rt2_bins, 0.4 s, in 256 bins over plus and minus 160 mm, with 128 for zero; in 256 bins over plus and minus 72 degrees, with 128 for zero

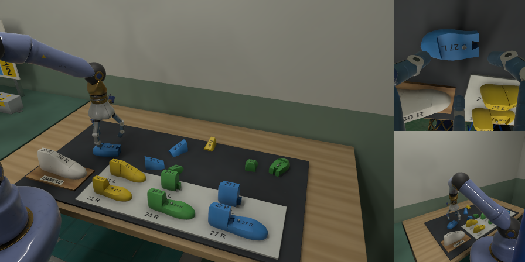R 540 13 99, -1 -1 -100, -36 -93 1, 86, tips 0 -51 147, 44 25 146, -44 25 146. Base. Camera -279 -655 731, 80 29 -52, 34 -94 0

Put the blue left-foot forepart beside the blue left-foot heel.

0 142 140 127 128 128 130 100 128 128 128 128 128 128 128 128 128 128 128 128
